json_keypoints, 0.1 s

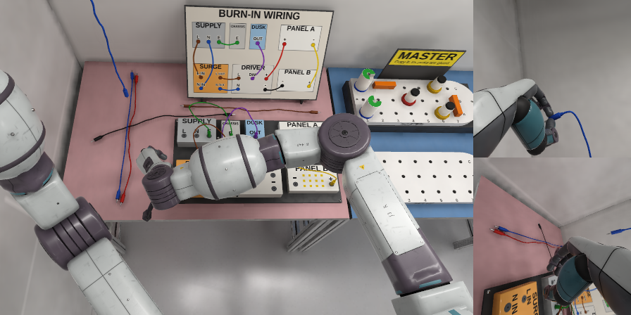R 679 215 158, 26 -42 -87, 85 52 0, 33, tips 21 31 153, 34 85 155, 9 85 155. L 855 351 776, 55 -52 -66, -78 -4 -63, 0, tips 24 -45 133, 27 -70 135, 9 -56 78. Base. Camera 216 198 1201, 38 -18 -91, -28 -96 7
{"right": {"points": [647.8, 264.8, 262.7, 656.9, 200.8, 158.3, 701.7, 228.4, 158.5], "thumb": [21.2, 31.5, 153.4], "index": [33.9, 84.5, 155.2], "middle": [9.0, 84.6, 155.0]}, "left": {"points": [789.2, 413.3, 854.6, 847.5, 351.1, 769.6, 863.1, 351.8, 782.1], "thumb": [23.7, -45.0, 132.7], "index": [27.2, -69.6, 134.9], "middle": [8.9, -55.6, 78.3]}, "base": [0.0, 0.0, 0.000]}

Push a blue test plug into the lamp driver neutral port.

{"right": {"points": [647.8, 264.5, 262.8, 656.6, 200.3, 158.4, 702.0, 228.2, 158.6], "thumb": [21.4, 30.8, 153.4], "index": [33.9, 84.6, 155.2]}, "left": {"points": [789.0, 413.2, 854.7, 847.2, 351.0, 769.6, 863.1, 351.8, 782.3], "thumb": [26.2, -55.0, 128.8], "index": [29.3, -57.6, 127.8], "middle": [8.9, -55.6, 78.2]}}
